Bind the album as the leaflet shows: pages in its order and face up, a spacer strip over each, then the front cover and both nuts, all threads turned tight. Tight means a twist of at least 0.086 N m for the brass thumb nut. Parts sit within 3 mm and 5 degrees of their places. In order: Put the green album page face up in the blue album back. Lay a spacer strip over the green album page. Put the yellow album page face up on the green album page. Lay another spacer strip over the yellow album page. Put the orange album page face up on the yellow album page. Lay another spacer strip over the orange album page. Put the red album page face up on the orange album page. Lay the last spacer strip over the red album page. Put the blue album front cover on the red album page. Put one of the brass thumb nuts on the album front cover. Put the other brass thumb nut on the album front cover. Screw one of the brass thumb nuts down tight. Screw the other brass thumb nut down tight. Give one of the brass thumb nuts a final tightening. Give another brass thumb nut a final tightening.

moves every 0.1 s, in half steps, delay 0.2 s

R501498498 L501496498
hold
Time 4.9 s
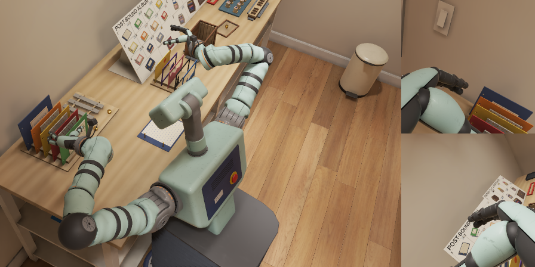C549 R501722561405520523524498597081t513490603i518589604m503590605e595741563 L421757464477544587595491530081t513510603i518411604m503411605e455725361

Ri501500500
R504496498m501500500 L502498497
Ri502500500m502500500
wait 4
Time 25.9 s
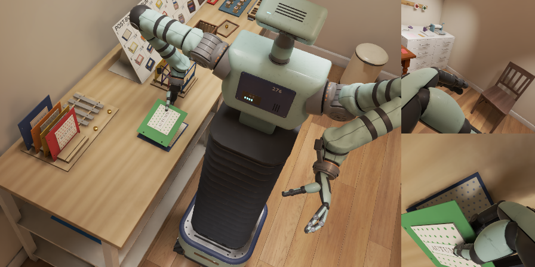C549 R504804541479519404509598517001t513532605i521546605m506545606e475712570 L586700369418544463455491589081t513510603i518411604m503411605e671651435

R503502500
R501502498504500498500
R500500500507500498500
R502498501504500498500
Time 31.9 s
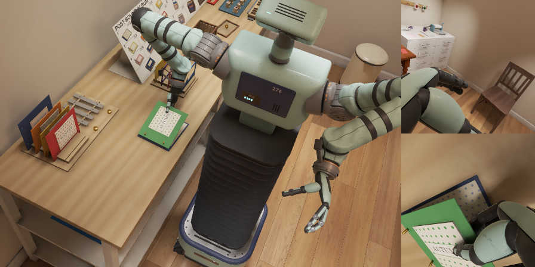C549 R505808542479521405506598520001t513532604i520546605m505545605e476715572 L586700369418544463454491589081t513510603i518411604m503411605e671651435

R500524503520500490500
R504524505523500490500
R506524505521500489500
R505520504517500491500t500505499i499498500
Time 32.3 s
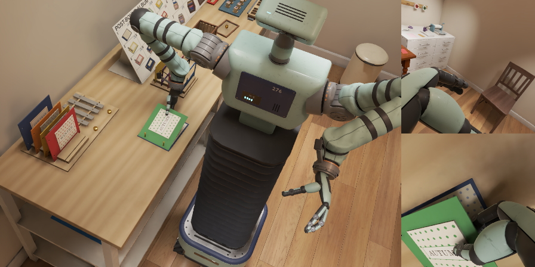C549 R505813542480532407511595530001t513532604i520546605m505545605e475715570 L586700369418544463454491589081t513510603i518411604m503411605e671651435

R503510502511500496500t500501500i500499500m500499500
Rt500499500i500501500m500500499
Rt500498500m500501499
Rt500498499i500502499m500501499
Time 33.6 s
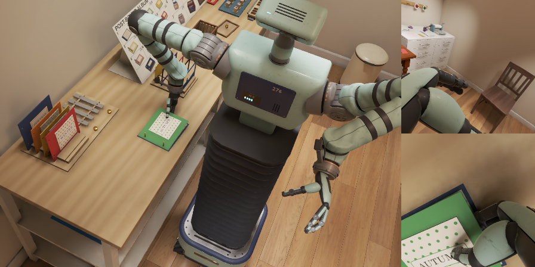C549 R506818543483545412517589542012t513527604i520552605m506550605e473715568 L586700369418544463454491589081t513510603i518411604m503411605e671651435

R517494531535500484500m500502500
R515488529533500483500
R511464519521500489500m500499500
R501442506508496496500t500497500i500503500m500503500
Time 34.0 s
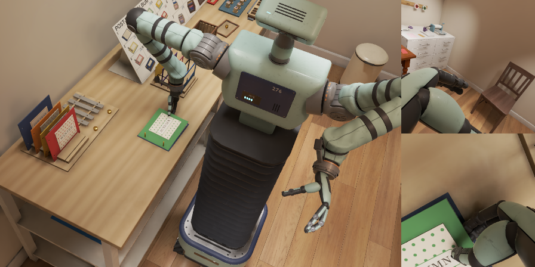C549 R509818550488563423526577559013t513527604i520552605m506553605e471710565 L586700369418544462454491589081t513510603i518411604m503411605e671651435

R474442498496482505500t499493500i500507500m500506500
R448452495488466509500t499498500i500503500m500503500
R430470492486448512500t500495500i500505500m500504500
R423484489485434516500t500497500
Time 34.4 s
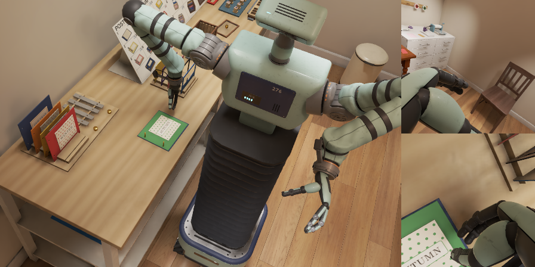C549 R507808551494567426524573565018t513524604i520554605m506555605e469700561 L586700369418544462454491589081t513510603i518411604m503411605e671651435

R421490488484428518500
R423490489485428519500
R422490490487428520500m500501500
R420492492487428520500
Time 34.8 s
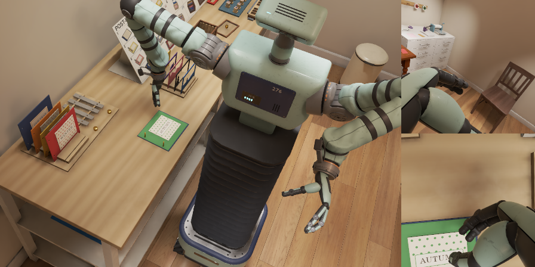C549 R492804549523560423486580558026t513520604i520559605m506558605e469690556 L586700369418544463454491589081t513510603i518411604m503411605e671651435

R422494493489428521500
R422494496489428524500
R422496500488430529500
R422498506488432531500
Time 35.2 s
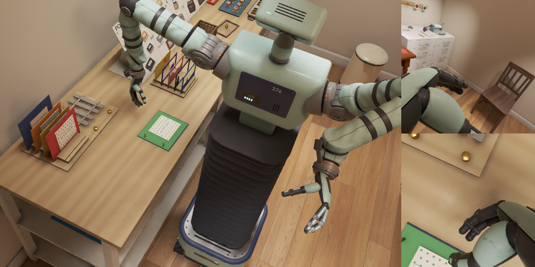C549 R472803548556560443443578527027t513519604i520559605m506559605e468688554 L586700369418544463455491589081t513510603i518411604m503411605e671651434

R423500509490434533500
R422500513490436536500
R423502514491436538500
R427502517491438541500
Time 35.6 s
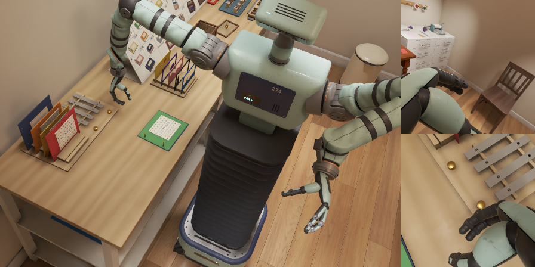C549 R457803550564569466425565490027t513519604i520559605m506559605e468691554 L586700369418544463455491589081t513510603i518411604m503411605e671651435

R428502518490440543500
R429504516490444546500
R432504516491446548500
R435504519491448548500
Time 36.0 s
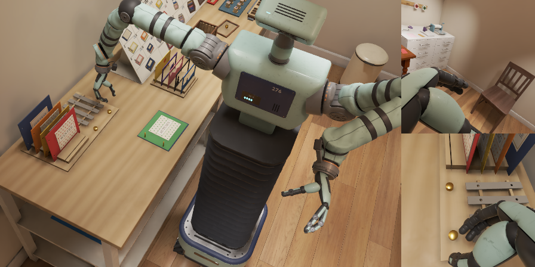C549 R437805556548587492426535443027t513519604i520559605m506559605e467700557 L586700369418544463455491589081t513510603i518411604m503411605e671651435

R438504518491452548500
R442504516490456546500
R453504515492464540500
R466504512494474531500
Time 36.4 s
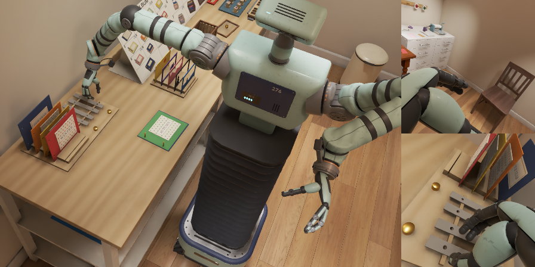C549 R423807559520598498443510418027t513519604i520559605m506559605e468707560 L586700369418544463455491589081t513510603i518411604m503411605e672651435

R482502507497486518500
hold
hold
R503496500500500500500
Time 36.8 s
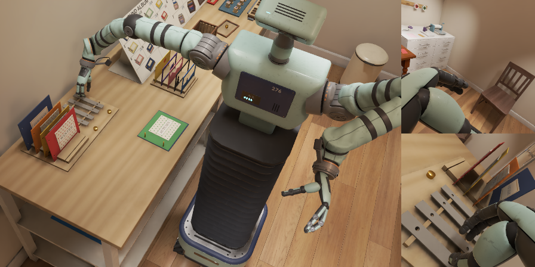C549 R414808562499600496461496408027t513519604i520559605m506559605e470717563 L586700369418544463455491589081t513510603i518411604m503411605e672651435

hold
hold
R511518499500504500500
R519540495500506500500
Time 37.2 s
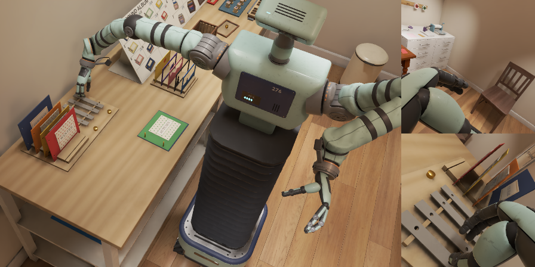C549 R414808562498600496461496408027t513519604i520559605m506559605e470718563 L586700369418544463454491589081t513510603i518411604m503411605e671651435

R515540497
R508534499500502500500
R503526500
R501518498
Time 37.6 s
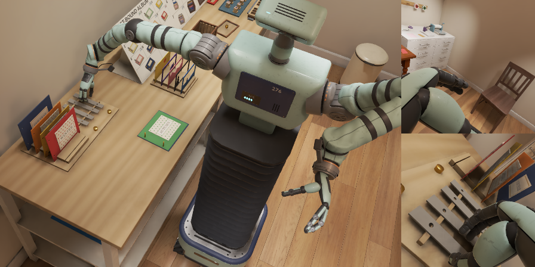C549 R417816561498600496459496409027t513519604i520559605m506559605e471722563 L586700369418544463454491589081t513510603i518411604m503411605e671651435

R501508498
hold
hold
hold
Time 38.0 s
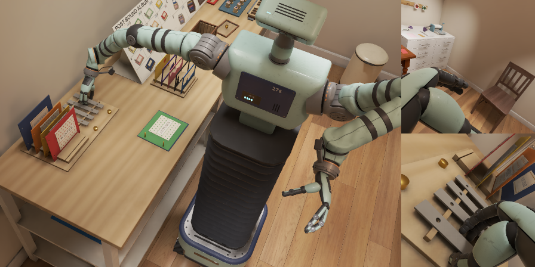C549 R417820561498600496458495409027t513519604i520559605m506559605e472728563 L586700369418544463455491589081t513510603i518411604m503411605e671651435

R501496498
R503492500
R500490500
hold
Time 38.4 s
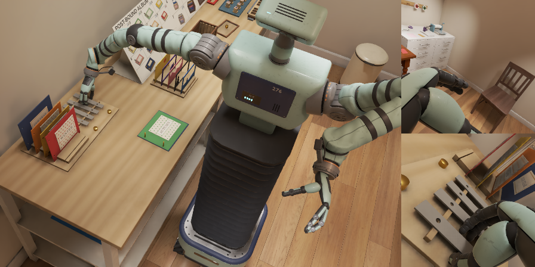C549 R417820561498600496458495409027t513519604i520559605m506559605e472727563 L586700369418544463454491589081t513510603i518411604m503411605e671651434

R503494500
hold
hold
hold
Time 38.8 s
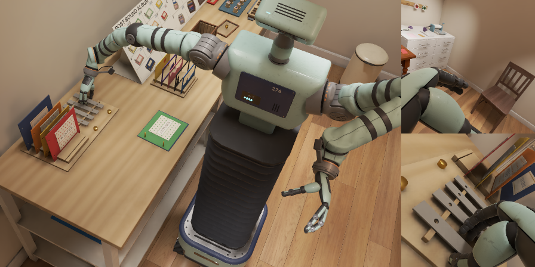C549 R417819561498600496458496409027t513519604i520559605m506559605e472726563 L586700369418544463454491589081t513510603i518411604m503411605e672651435

R503498500
Rt500503500i500497500m500497500
Rt500505500i500495500m500495500
hold
Rt500505500i500495500m500495500
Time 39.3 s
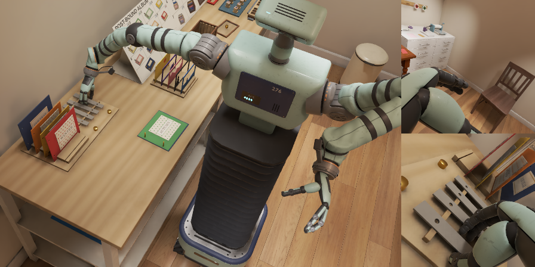C549 R417819561498600496458496409023t513521604i520557605m506557605e472726563 L586700369418544463454491589081t513510603i518411604m503411605e671651435

Rt500504500i500495500m500495500
Rt500499500i500499500m500497500
Rt500504499i499498499m500499499
Rt501509497i499497498m500498498
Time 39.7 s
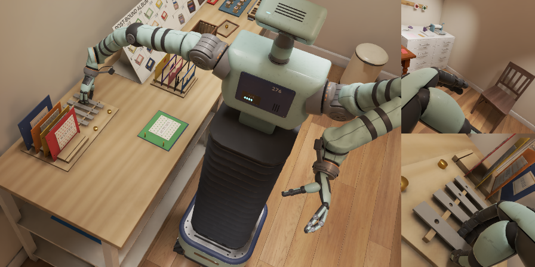C549 R417819561498600496458496409017t513523605i521553606m506553606e472726563 L586700369418544463454491589081t513510603i518411604m503411605e671651435

Rt501511497i499496499m500497498
R501488498m499496498
R503476500i499495499
R502458501
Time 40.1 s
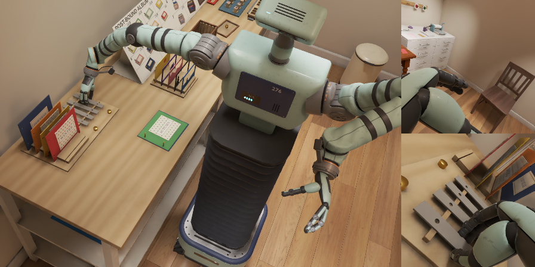C549 R417819561498600496458496409016t513525604i520553605m506554605e472726563 L586700369418544463454491589081t513510603i518411604m503411605e671651435

R503450500
R504466498
R503486500
hold
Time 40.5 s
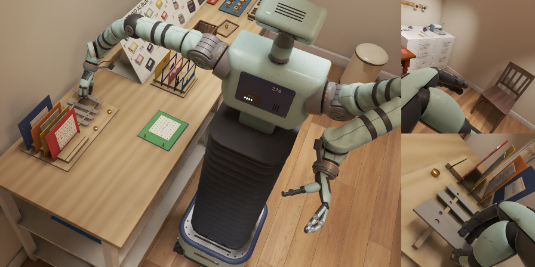C549 R417811561498600496458496409016t513525604i520553605m505553605e470716563 L586700369418544463454491589081t513510603i518411604m503411605e671651435

hold
R512470494504498495500
R527446481509496489500
R548450451521492476500
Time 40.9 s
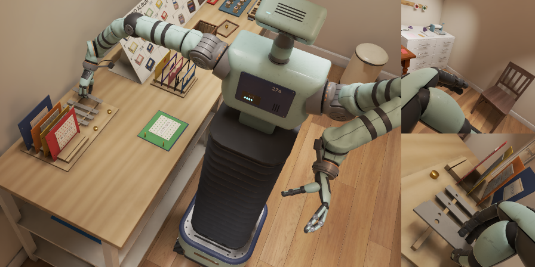C549 R417810561499600496458496409016t513525604i520553605m505553605e470716563 L586700369418544463454491589081t513510603i518411604m503411605e671651435

R566462424530488465500
R574472413527490468500
R580482412522494474500
R583492415517500485500
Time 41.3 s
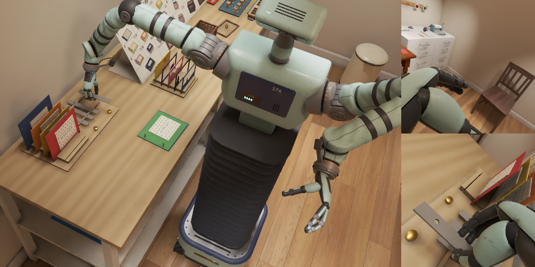C549 R429801549517598513466518408016t513525604i520553605m505553605e467697556 L586700369418544462454491589081t513510603i518411604m503411605e672651435

R586498414510502493500
R589500417506504499500
R588502421505508504500t499509497m500496499
R580504432504508505500
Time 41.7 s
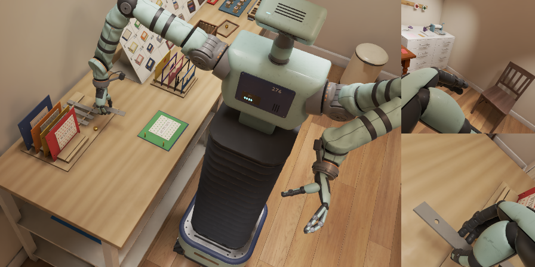C549 R446800530526594524468532411016t513525604i520553605m505553605e468686550 L586700369418544462454491589081t513510603i518411604m503411605e671651434

R574506443501506506500
R576510450500506507500
R583518450497506508500
R587524456493504510500t502508498
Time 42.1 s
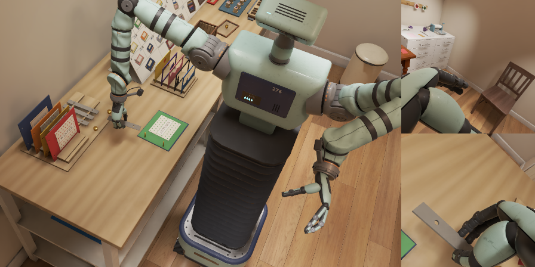C549 R466803514522594525460532414016t511525604i520553605m505554605e468686550 L586700369418544463454491589081t513510603i518411604m503411605e671651435

R587530468491502511500e482560497
R580530481490502510500e483562492
R563524487491502508500
R544516496494500505500
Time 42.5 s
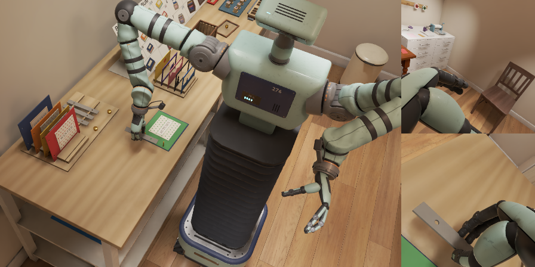C549 R484809506515597519456524413016t512525604i520553605m505554605e464699550 L586700369418544463454491589081t513510603i518411604m503411605e671651435

R521506499498500503500
hold
hold
hold
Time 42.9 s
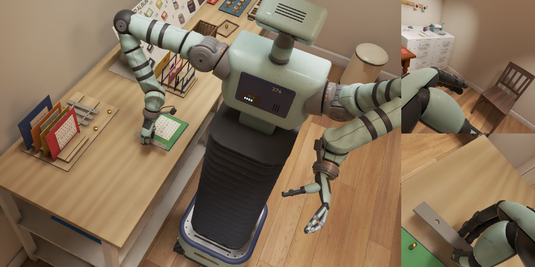C549 R489812505513598516455520413016t512525604i520553605m505553605e464704550 L586700369418544463454491589081t513510603i518411604m503411605e671651435

hold
hold
R500498503
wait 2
R511494516501500506500
R519496527504502511500
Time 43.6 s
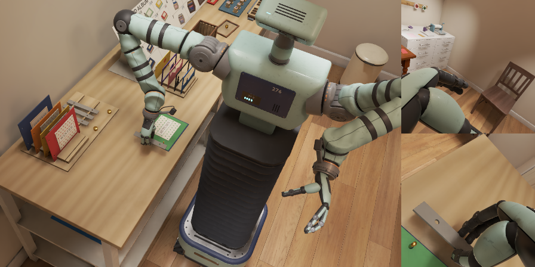C549 R489812505513598516455520413016t512525604i520553605m505554605e464705550 L586700369418544463454491589081t513510603i518411604m503411605e671651435

R521500529504502511500
R516504525504502508500
R509506514504500505500
R505508504
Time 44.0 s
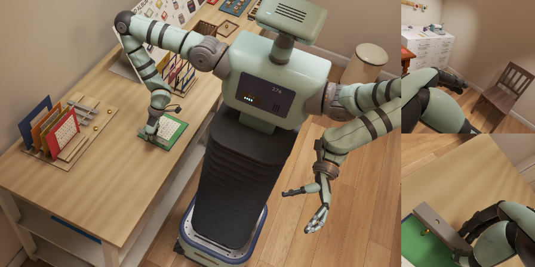C549 R492812510507598519453520414016t512525604i520553605m505553605e464706551 L586700369418544463454491589081t513510603i518411604m503411605e671651435

R503504502
R502500504500498500500
R504498505500496500500
R504498505499496502500
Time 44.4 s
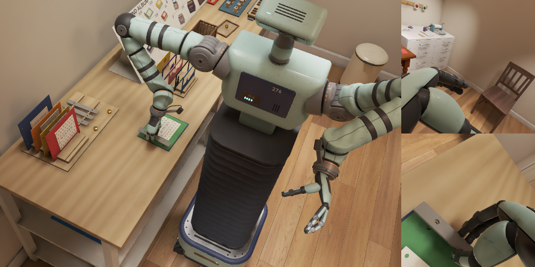C549 R493814512505598520453520414016t512525604i520553605m505553605e464709551 L586700369418544463454491589081t513510603i518411604m503411605e671651435

R502500501502496504500
R500500497504498505500
hold
R501498498
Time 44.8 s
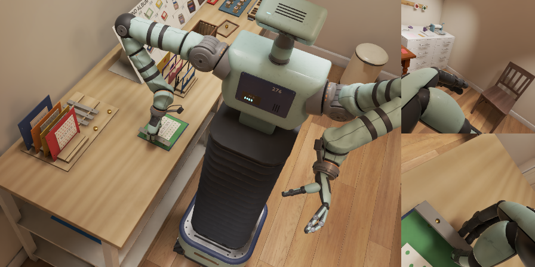C549 R493815512502598521455520413016t513525604i520553605m505553605e464710551 L586700369418544463454491589081t513510603i518411604m503411605e671651435

hold
hold
R502500501497500498500
R500502500495500494500
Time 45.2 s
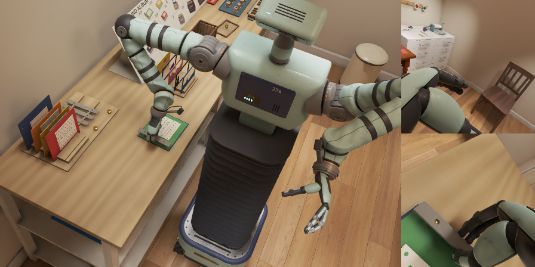C549 R493815512502598521455520413016t513525604i520553605m505553605e464710551 L586700369418544463454491589081t513510603i518411604m503411605e671651435

R500500503496504495500
R502498504498508499500
R502498504498508499500
R502498504498508499500
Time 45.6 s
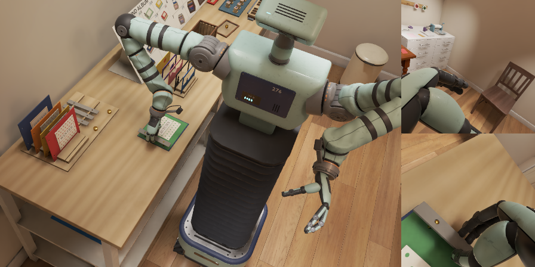C549 R493816512506598519453519414016t512525604i520553605m505553605e464710552 L586700369418544463454491589081t513510603i518411604m503411605e671651435

R502498501498502499500
R501500498498494496500
hold
hold
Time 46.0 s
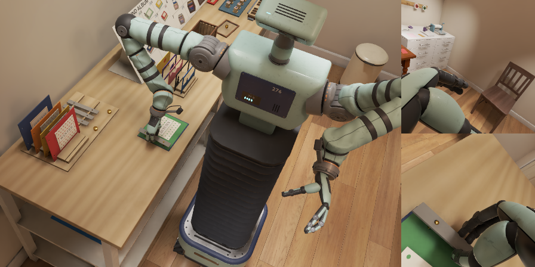C549 R493816512508598517452519414016t512525604i520553605m505553605e464710552 L586700369418544463454491589081t513510603i518411604m503411605e671651435

hold
R502502501492500504500
R503506502485500506500
R504508505484500508500t500508498i499495498
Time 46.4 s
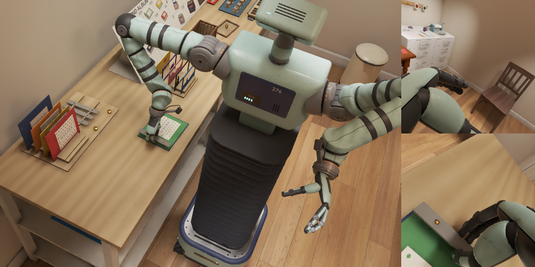C549 R493816512508598516453518414016t512525604i520553605m505553605e464710552 L586700369418544463454491589081t513510603i518411604m503411605e671651435

R502510504484500508500
R502510504484500508500
R502508504486500509500t500506499i500496499m500497499
R503502502491500506500t500502500i500499500m500499500
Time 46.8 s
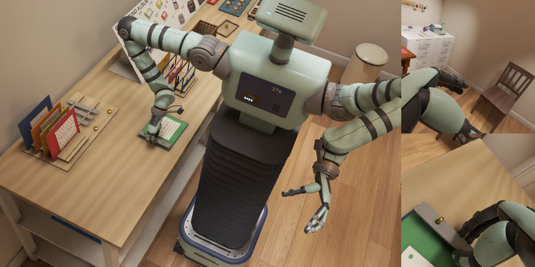C549 R493819512502600504452504412016t512525604i520553605m505553605e466714555 L586700369418544463455491589081t513510603i518411604m503411605e671651435

Rt501500500i500501500m500501500
Rt500499500i500502500m500502500
Rt500498500i500502500m500502500
Rt500498500i500503500m500503500
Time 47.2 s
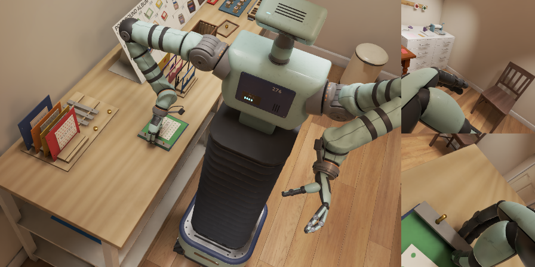C549 R493820512499600498452498412018t512523604i520554605m505554605e467717556 L586700369418544463454491589081t513510603i518411604m503411605e671651435

Rt500496500i500504500m500504500
Rt500497500i500504500m500504500
Rt501498500i500503500
Rt501499500
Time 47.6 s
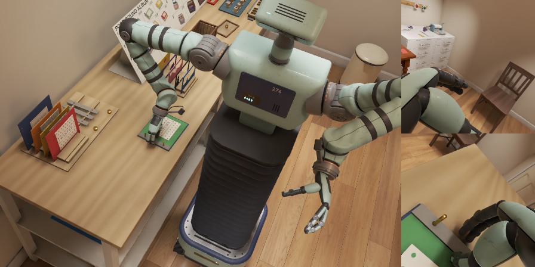C549 R493820512499600498452498412024t512521604i520557605m505558605e467717556 L586700369418544463454491589081t513510603i518411604m503411605e671651435

Ri500501500
Rt500499500
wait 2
R503468500
R500440497t500503500i500498500m500497500
R484434485502500501500i500499500m500498500
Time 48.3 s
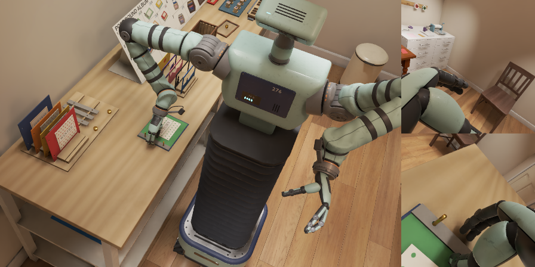C549 R493819512499600498452498412028t513519604i520560605m505560605e467717556 L586700369418544463454491589081t513510603i518411604m503411605e671651435

R465436473504502498500t501507499i500497500m500497499
R442438481515514484500t500503500i500496500m500496500
R427440497526526469500t500501500i500499500m500499500
R431442515531532463500t500504499i500498499m500497499
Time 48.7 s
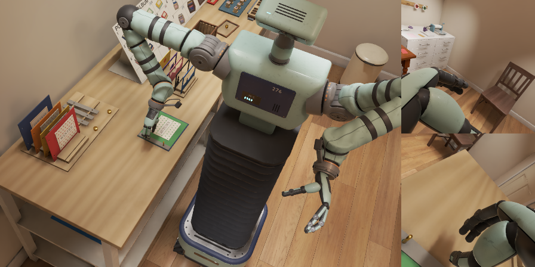C549 R487805509501600502450502413022t513523604i520558605m505557605e466702554 L586700369418544462454491589081t513510603i518411604m503411605e671651435

R440446529533534460500t500499500i500501500m501500500
R435452539518536456500t500503500i500498500m500498500
R415458548500542457500t500505499i500496500m500497499
R399472559480546464500t500500501i500499500m500499500e504492498
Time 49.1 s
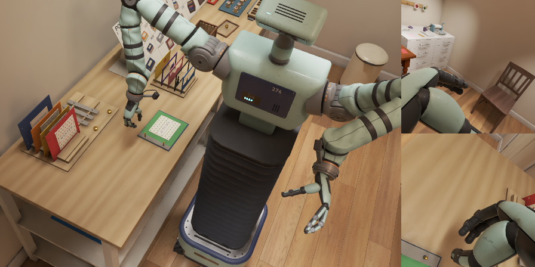C549 R473793514533592520437537432018t513525604i520556605m505555605e471678549 L586700369418544463454491589081t513510603i518411604m503411605e671651435

R396488564459544474500t500501500m500499500e492534534
R400502562447544484500t500497501i500501501m500502501
R406510557442544496500
R416514544444546505500
